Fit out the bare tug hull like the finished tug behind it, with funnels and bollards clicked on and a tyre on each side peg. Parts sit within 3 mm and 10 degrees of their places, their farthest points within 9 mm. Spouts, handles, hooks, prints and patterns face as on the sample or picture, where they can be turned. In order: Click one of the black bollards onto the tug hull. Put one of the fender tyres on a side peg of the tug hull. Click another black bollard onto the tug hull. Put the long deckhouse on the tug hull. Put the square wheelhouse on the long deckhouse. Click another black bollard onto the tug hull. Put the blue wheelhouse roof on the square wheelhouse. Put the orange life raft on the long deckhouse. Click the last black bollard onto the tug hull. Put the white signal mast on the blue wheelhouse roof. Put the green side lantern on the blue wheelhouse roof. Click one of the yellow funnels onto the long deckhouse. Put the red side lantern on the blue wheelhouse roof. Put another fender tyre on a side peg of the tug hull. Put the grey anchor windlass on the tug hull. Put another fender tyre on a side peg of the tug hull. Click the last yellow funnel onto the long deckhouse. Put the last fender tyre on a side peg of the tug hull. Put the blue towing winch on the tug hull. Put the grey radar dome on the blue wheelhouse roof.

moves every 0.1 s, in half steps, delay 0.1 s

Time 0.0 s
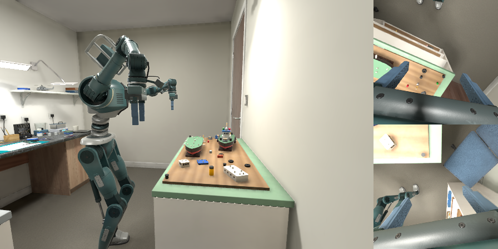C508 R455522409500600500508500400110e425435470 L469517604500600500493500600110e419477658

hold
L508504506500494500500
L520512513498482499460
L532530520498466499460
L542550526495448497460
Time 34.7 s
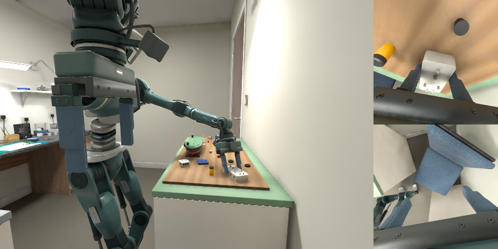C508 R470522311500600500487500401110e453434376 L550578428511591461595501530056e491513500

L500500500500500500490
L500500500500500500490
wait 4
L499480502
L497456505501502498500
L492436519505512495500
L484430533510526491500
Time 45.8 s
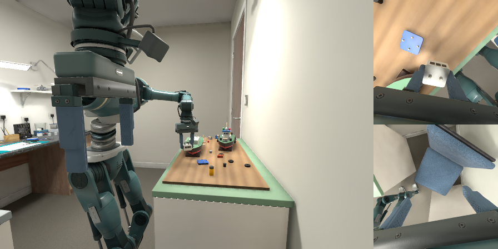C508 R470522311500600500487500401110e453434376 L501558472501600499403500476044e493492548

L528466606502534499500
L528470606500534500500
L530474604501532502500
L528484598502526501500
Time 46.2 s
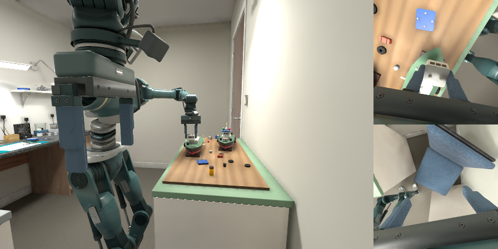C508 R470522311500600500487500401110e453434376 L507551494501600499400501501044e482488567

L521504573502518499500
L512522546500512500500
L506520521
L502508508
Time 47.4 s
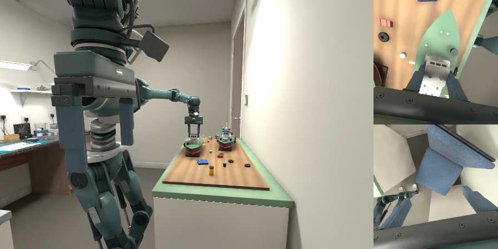C508 R470522311500600500487500401110e453434377 L510556508500600500401500513044e477490574

L496520501
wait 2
L498508501500500500500
L499502498500500500510
L499500498500500500507
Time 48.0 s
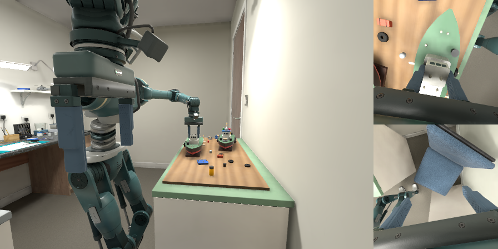C508 R470522311500600500487500401110e453434376 L510557508501600500401501513044e477491574

hold
hold
L500496500500500500508
Re499500498 L500478500e501484502
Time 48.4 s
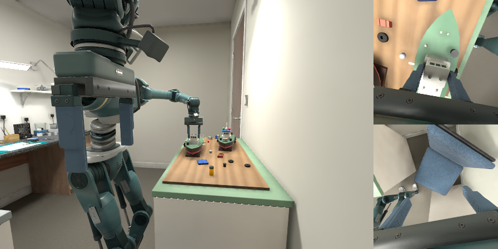C508 R470522311500600500487500401110e453434377 L510557508500600500401500513051e477491574

L503456497
L516448475498498501500
L534456448498496499473
L548488423496492499500
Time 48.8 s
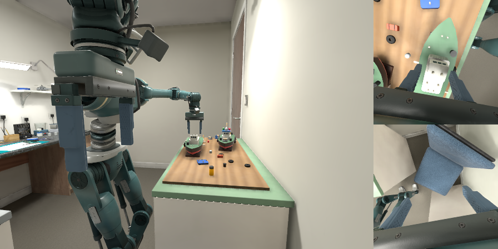C508 R470522311500600500487500401110e453434377 L514547502501600499401501512056e480486570

L555518411492490500500
L558540408490488501500
L558546408489488499500
L556548408487486499500
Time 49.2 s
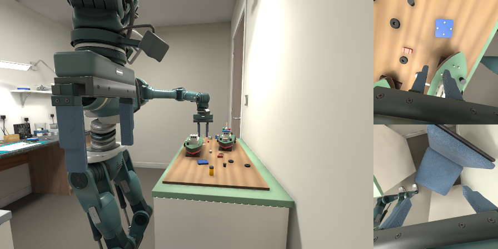C508 R470522311500600500487500401110e453434377 L526553484500600493400501504032e491491554

L556550408487486499500
L556550408487486499500
L557550410487486499500
L556550413489488499500
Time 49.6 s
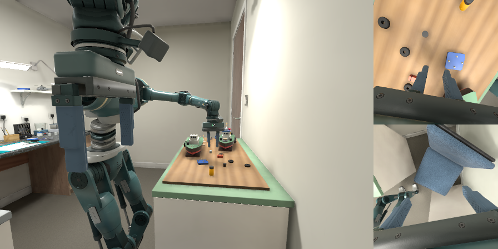C508 R470522311500600500487500401110e453434377 L537563464501599484400500494032e496498535

L551548420491490498500
L538544440493494498500
L525540462496496499500
L514526482
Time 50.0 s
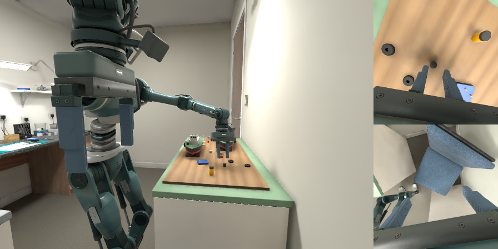C508 R470522311500600500487500401110e453434377 L545573451501598480401499489032e496505518

hold
hold
hold
L501514502
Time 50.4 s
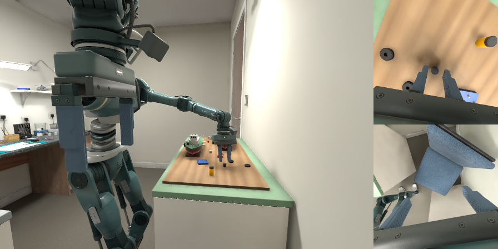C508 R470522311500600500487500401110e453434377 L546574450502598479401499488032e496505516

L501528502
L500530500
L500520500
L500510500
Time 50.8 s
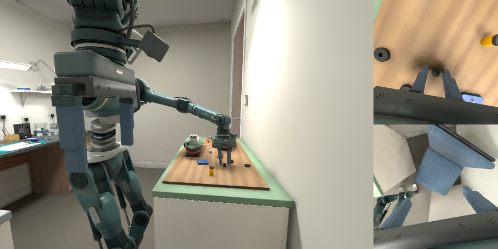C508 R470522311500600500487500401110e453434376 L546579450502598479401499488032e495508515

hold
hold
L500500500499500498468
hold
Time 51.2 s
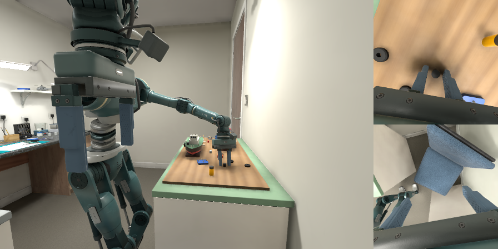C508 R470522311500600500487500401110e453434376 L546579450502598479401500488029e495508515

hold
hold
hold
hold
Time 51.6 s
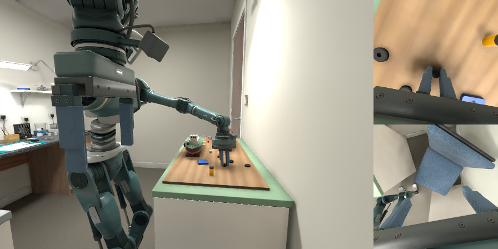C508 R470522311500600500487500401110e453434376 L546579451503598479401500488016e495508515

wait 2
L499482502
L492464510
L480452532
L466454552
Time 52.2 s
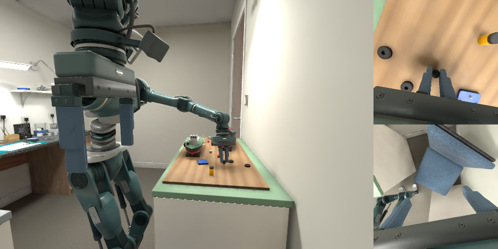C508 R470522311500600500487500401110e453434376 L545575452503598479401501488016e495506518

L456460569499500502500e498466600
L449468580e488470604
L445472583e478476605
L443474583e472484596
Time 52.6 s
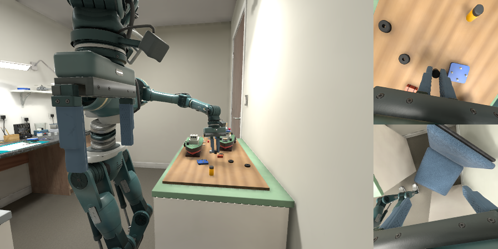C508 R470522311500600500487500401110e453434376 L536566467503598479401500488016e495500538

L444474585
L445474583
L449476580
L453480572
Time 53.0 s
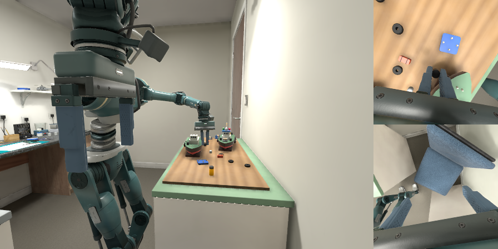C508 R470522311500600500487500401110e453434376 L524561484503598479401501488016e487496559

L463494557
L475506540
L487510520502498501500
hold
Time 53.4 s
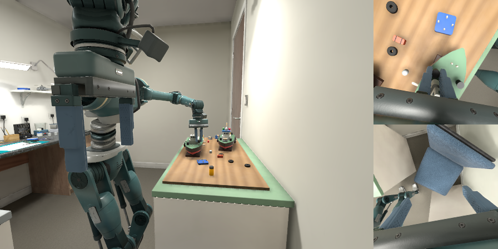C508 R470522311500600500487500401110e453434376 L517560495503598479401500488016e479495571

hold
hold
L502504499
L502510499
L500514500
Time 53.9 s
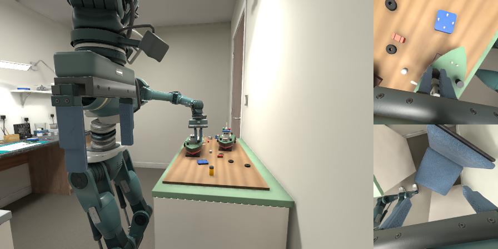C508 R470522311500600500487500401110e453434376 L517561495503598480401500487016e479495571

L500516500
L498516501
L498518501
L497520503
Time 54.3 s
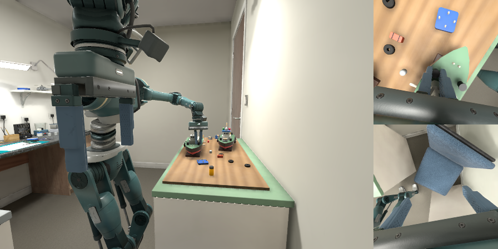C508 R470522311500600500487500401110e453434376 L517564495503598480401500487016e479496571

L497526503500500500500
L495528503
hold
hold
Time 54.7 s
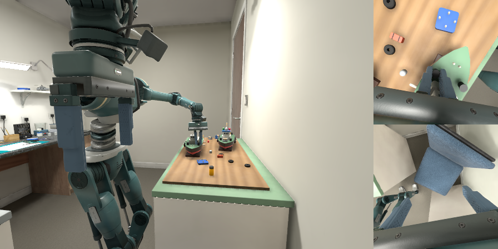C508 R470522311500600500487500401110e453434376 L517564495505598478401502487016e478497571

L499512502501500502500
L500500500500500500500
L500498500
L500496500
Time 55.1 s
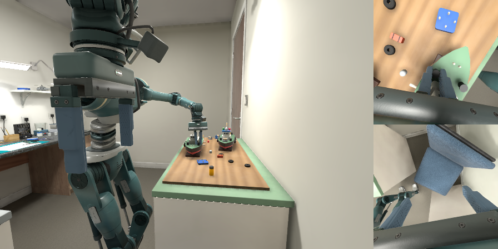C508 R470522311500600500487500401110e453434376 L517564495505597478401502487016e478497572

hold
hold
L500496500500500500510
L500496500500500500507
hold
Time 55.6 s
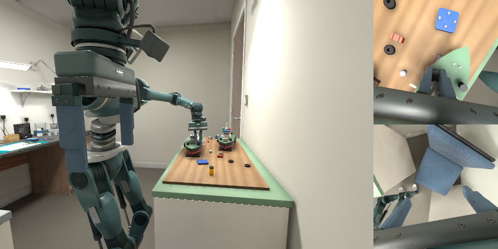C508 R470522311500600500487500401110e453434376 L517564495505598478401502487020e478496572

hold
L500498500500500500508
L501480496
L500464485502500499500
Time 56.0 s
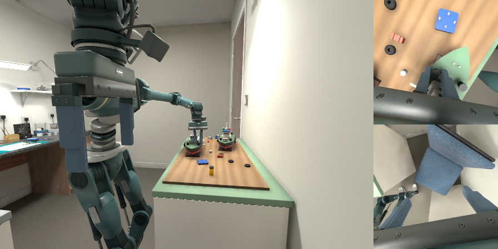C508 R470522311500600500487500401110e453434376 L517562495505598478401502487031e478496572

L504470453506500500500e535482460
L508492421513500503539
L509514402518500504500
L509532400520500505500
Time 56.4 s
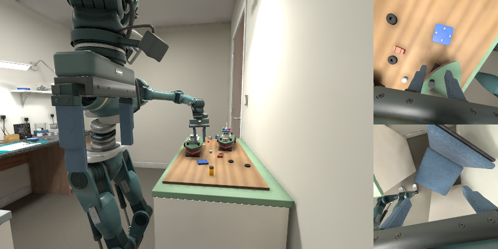C508 R470522311500600500487500401110e453434377 L519559481503599486401502488049e488494557

L507548409520500505500
L506556422519500503500
L505558449513500501500
L502552477
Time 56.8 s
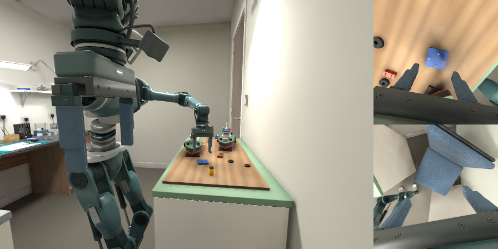C508 R470522310500600500487500401110e453434377 L520570465500600500401500488070e496499534

L501532496
L500512500500500500500
hold
hold
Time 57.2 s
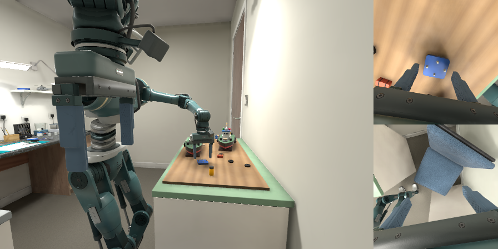C508 R470522311500600500487500401110e453434377 L520574464500600500401500487070e496501533

L500514500
L500528500
L500532500
L502522499
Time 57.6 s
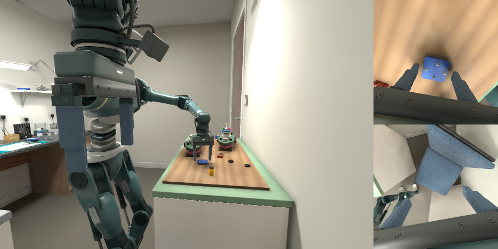C508 R470522311500600500487500401110e453434377 L520578464500600500401500487070e495503532

L500512500
hold
hold
L500500500500500500460
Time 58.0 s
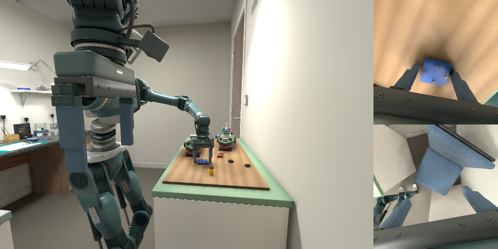C508 R470522311500600500487500401110e453434376 L520580464500600500401500488070e495504532

L500500500500500500460
L500500500500500500460
L500502500500500500460
L500502500500500500490
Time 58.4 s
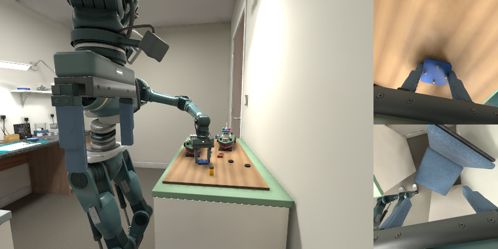C508 R470522311500600500487500401110e453434377 L520580464500600500401500487054e495504532

L500502500500500500490
L500502500500500500490
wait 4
L500480500
L499456504
L499430513500502500500
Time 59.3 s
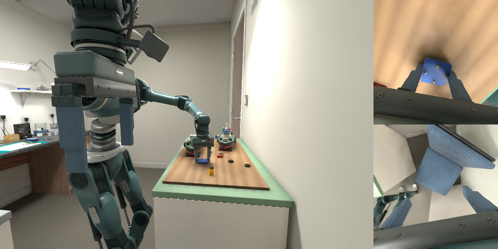C508 R470522311500600500487500401110e453434376 L520576464500600500401500488054e495502533

L496416526500504500500
L491412544500510500500
L485418562500514500500e487450568
L484430579500516500500e478452580
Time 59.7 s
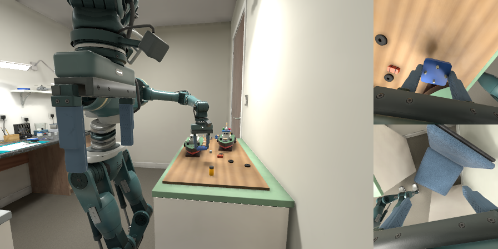C508 R470522311500600500487500401110e453434376 L518558473501600500400501494054e494493544

L480442590501516502500
L480452596501518502500
L480456596501518502500
L478468597502516501500
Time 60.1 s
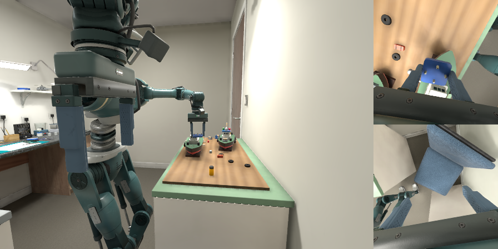C508 R470522311500600500487500401110e453435377 L514547493500600499400501507054e486486562

L480478590502512499500
L485500568500508500500
L492518541
L497520519501502502500
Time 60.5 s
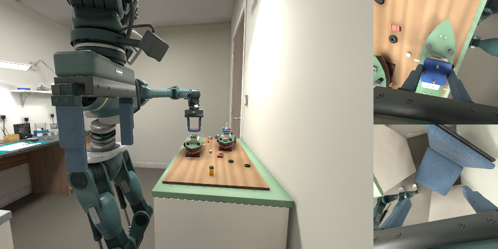C508 R470522311500600500487500401110e453435377 L510547507501600500401501513054e477486574

hold
hold
hold
L500504500502500499500
L500510500
